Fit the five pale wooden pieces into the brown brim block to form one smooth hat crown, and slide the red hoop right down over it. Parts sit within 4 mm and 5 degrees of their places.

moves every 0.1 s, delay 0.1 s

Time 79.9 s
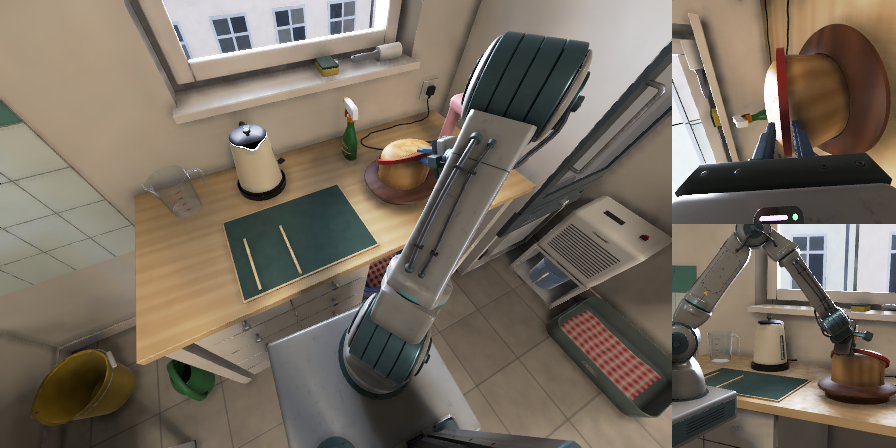C553 R567629414464552577524585454013e550535321 E478553

hold
R501501499502500501500
R502503497505500502500
R503505495507500504500
R503505494509500505500
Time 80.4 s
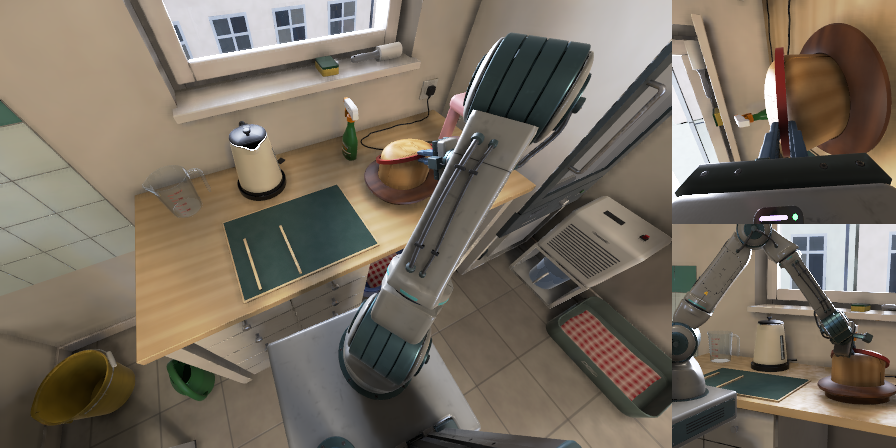C553 R567630414463549579523587457012e552535322 E478553

R503508493511500506500
R504511492513499506500
R504515492515499507500
R504516493517500508500
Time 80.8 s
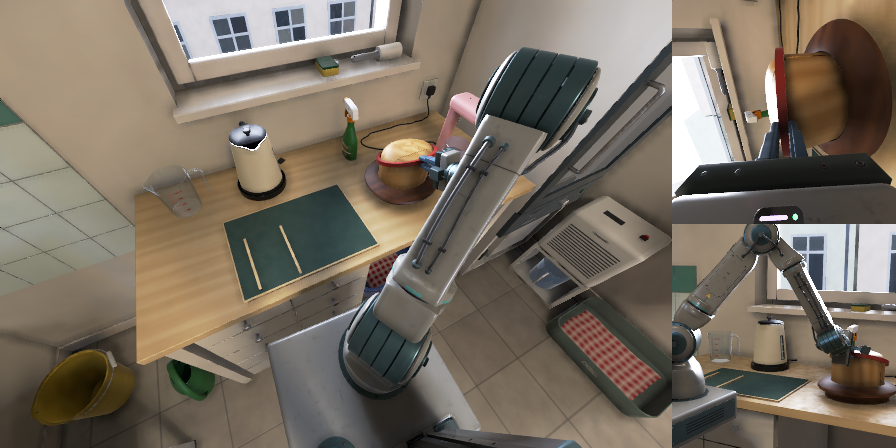C553 R568633411459534585516594470012e559540325 E478553

R503518494516501508500
R502522496514500507500
R501524499510500505500
R501525500
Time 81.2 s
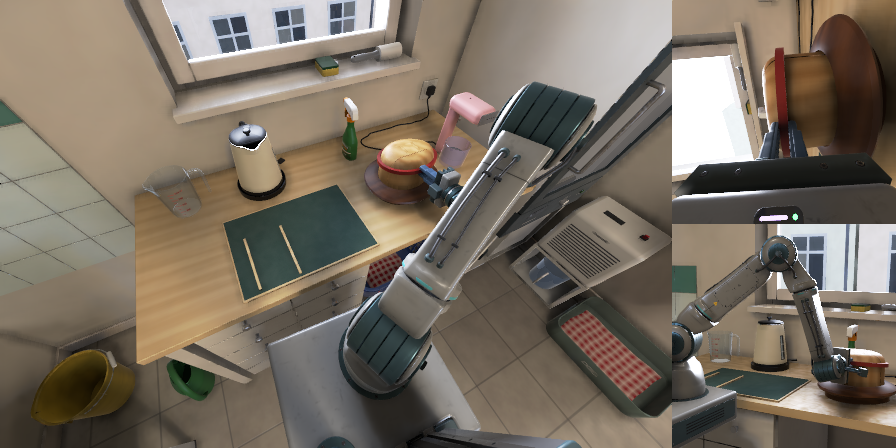C553 R569641409456510589506599492012e572554331 E478553

R500524500
R500524500
R499521500
R500516500501500500500
